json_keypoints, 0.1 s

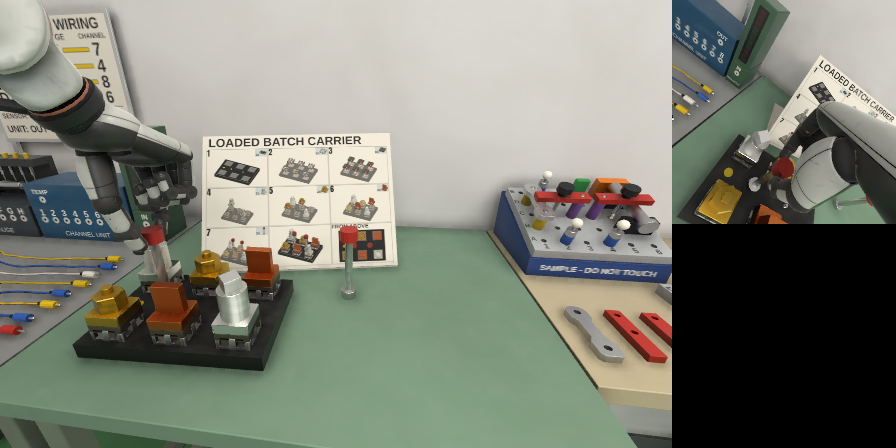R 545 -77 983, 2 -1 -100, 100 5 2, 15, tips 21 43 176, 22 95 177, 9 63 99, -14 58 88, -31 58 79. Base. Camera 160 -420 1180, 91 13 -40, 14 -99 -1
{"arm": {"points": [542.1, -76.4, 1103.1, 527.3, -78.1, 982.8, 562.1, -76.5, 983.5], "thumb": [21.1, 42.7, 176.5], "index": [22.0, 94.7, 177.5], "middle": [9.4, 63.0, 99.3], "ring": [-13.7, 58.5, 88.0], "little": [-30.6, 58.2, 79.3]}, "base": [0.0, 0.0, 0.000]}

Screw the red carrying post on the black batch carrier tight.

{"arm": {"points": [541.9, -76.3, 1103.3, 526.4, -78.1, 983.0, 562.7, -76.5, 983.7], "thumb": [11.9, 42.7, 176.5], "index": [31.5, 94.6, 177.5], "middle": [9.4, 62.9, 98.9], "ring": [-13.8, 58.4, 87.7], "little": [-30.1, 58.2, 78.8]}}
